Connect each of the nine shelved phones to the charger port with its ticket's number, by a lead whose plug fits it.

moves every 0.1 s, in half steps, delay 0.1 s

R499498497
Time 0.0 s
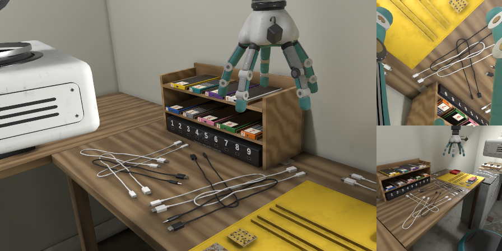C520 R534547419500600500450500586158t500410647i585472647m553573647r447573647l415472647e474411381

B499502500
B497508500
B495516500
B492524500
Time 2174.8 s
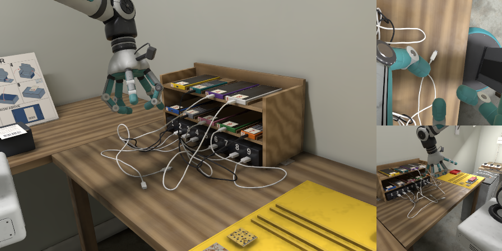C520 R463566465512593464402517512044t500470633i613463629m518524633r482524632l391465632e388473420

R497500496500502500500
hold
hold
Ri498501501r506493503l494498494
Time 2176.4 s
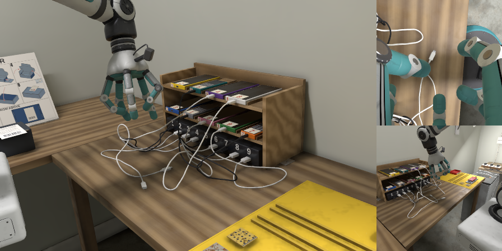C520 R462566464511592464403518515047t500470633i543486651m518524633r480528646l430477654e388473419

Ri478507493l502501500
Ri479507491l507502501
Ri480507490l509503501
Ri481506488l508502500
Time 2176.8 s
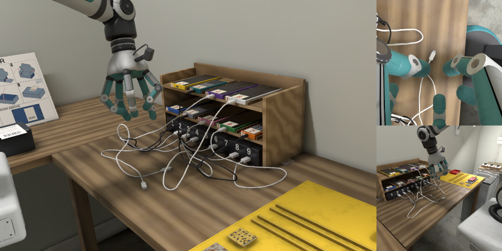C520 R462566464511592464403518515047t500470633i514496641m518524633r480528646l437480655e388473419

Ri482506487l507502500
Ri483505485l507502499
Ri485505484l508503499
Ri486504483l507502499
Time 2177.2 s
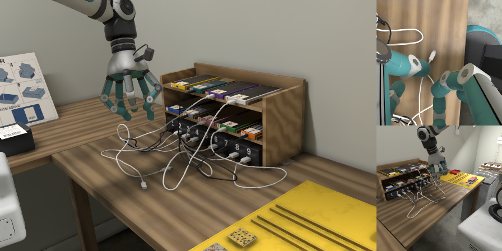C520 R462566464511592464403518515047t500470633i495502627m518524633r480528646l446482655e388473419

Ri488504482l507502498
Ri490503482l507502498
Ri494502485l507502498
Ri497501488l507503497
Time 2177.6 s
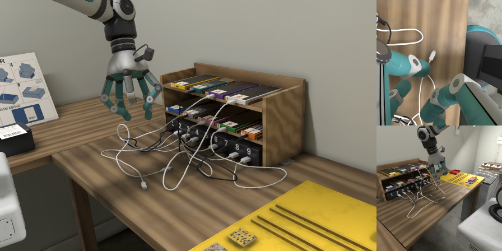C520 R462566464511592464403518515047t500470633i481506606m518524633r480528646l455485653e388473419

Ri499500490l507502497
Ri500500493l507502497
Rl507502496
hold
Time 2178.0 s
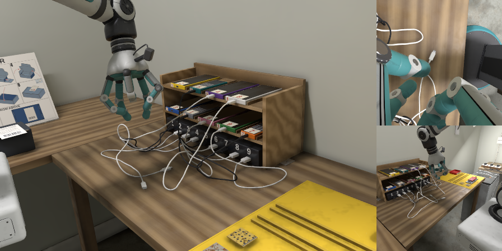C520 R462566464511592464403518515047t500470633i480506594m518524633r480528646l464488649e388473419

hold
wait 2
Rr507491500l510503500
Rr506492502l510503502
Rr512483491l520507491
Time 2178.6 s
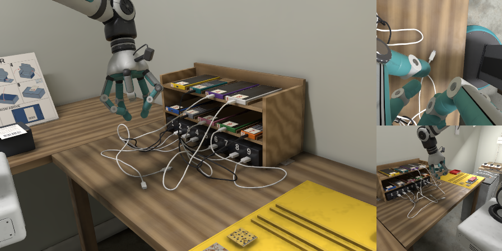C520 R462566464511592464403518515042t500470633i480506594m518524633r484523647l473491647e388473419

Rr512483490l520507490
Rr512483489l520507489
Rr511485487l518506487
Rr510485486l517506486
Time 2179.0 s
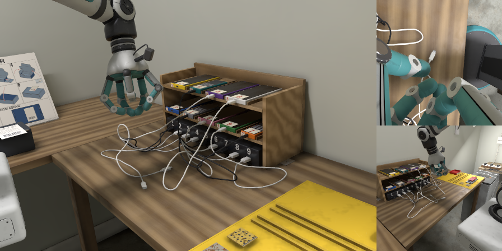C520 R462566464511592464403518515029t500470633i480506594m518524633r496508638l493496638e388473419

Rr508485485l515508485
Rr505484484l514509484
Rr504484484l513511484
Rr502484484l512512484
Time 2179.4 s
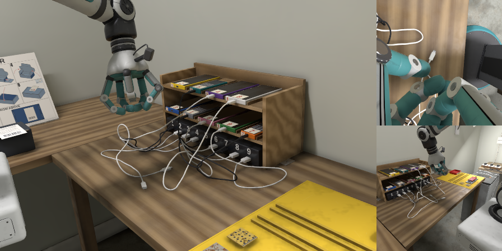C520 R462566464511592464403518515029t500470633i480506594m518524633r508503628l505493629e388473419

Rr501484483l511513483
Rr500483483l510513483
Rr499483483l510513483
Rr499483483l509514483
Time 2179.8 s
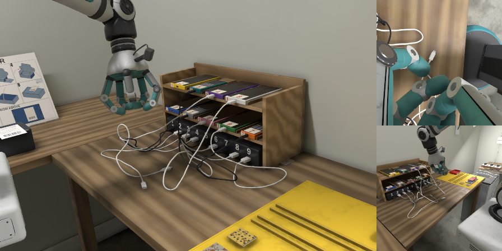C520 R462566464511592464403518515033t500470633i480506594m518524633r513501622l510492623e388473419

Rr498484483l509514483
Rr498484483l508514483
Rr498484483l508514483
Rr497484483l508514483
Rr497484483l507515483
Rr497484483
Rl507515483
Rr498487488l506512487
Rr498487488
hold
Rr497487488
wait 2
Rm495494502
hold
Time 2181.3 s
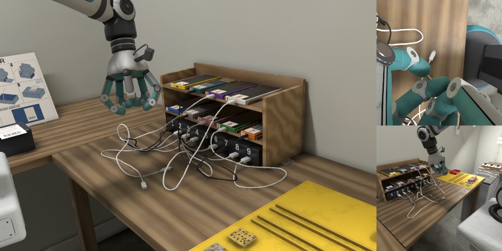C520 R462566464511592464403518515034t500470633i480507593m518524633r515501617l511491618e388473419

Rm493491495
Rm492489492
Rm492490491
Rm493490491r497487488
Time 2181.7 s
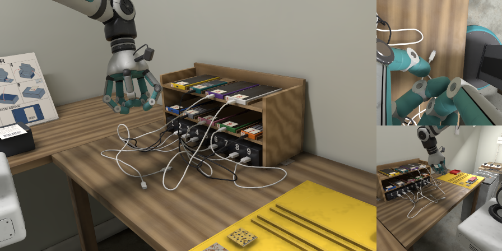C520 R462566464511592464403518515026t500470633i480506593m511515631r515500617l511491618e388473419

Rm493490490r497488487l506512488
Rm492491490l505512488
Rm492491490l505512488
Rm492491490l505512488
Rr497488488l505512488
Rm492491490r497488488
R499500497l505512488
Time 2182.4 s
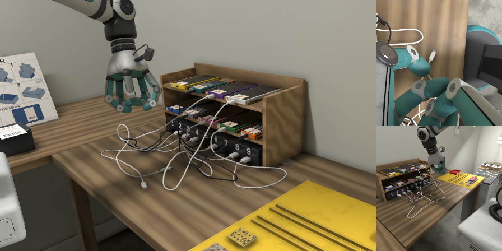C520 R462566464511592464403518515023t500470633i479507591m509511630r515500615l511490616e388473419

R499516497m492491490r497488488
R498538499498498499500
R497560501i501500502l505512488
R496576503497498498500m492491490r497488488
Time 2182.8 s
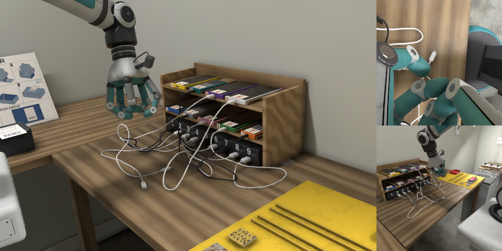C520 R462572464512592463403518514022t500470633i479506591m509510630r515500615l511490616e389473421

R496584503496498500500
R496584503496498500500
R496584503497498498500l505512488
R496582503498498499500m492491490
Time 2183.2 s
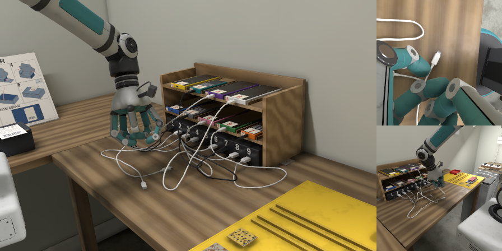C520 R462591465513591460403519512022t500470633i479506591m508509630r515500615l511490616e396476428

R497566501498498499500r497488488
R498546499m492491489
R498522499m492491489
Rr497488487l505512488
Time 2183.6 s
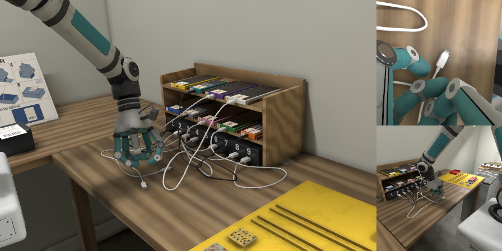C520 R461604466514590458403520511021t500470633i479506591m507507630r515500615l511490615e402479436

R499498497500498500500
hold
R499500497m496497496r499495495l502505495
R499510490500496500500
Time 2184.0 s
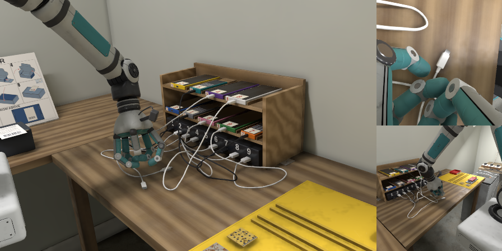C520 R461605466514590458402520510020t500470633i479506590m507507630r514499615l510489615e402479436

R498520483500492500500
R497530477500488500500l502505495
R497534476500486500500
R499530481500490500500
